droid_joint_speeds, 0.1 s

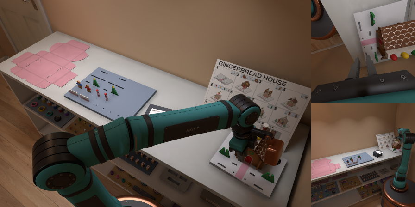R joints 55 -12 111 -11 74 61, 312 -431 167, -8 -20 -98, 92 -40 0, 19. Camera -227 -277 959, 66 21 -72, 25 -97 -5

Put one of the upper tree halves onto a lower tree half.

[-0.47, -0.30, 0.19, 0.03, 0.21, 0.40, 0.83]
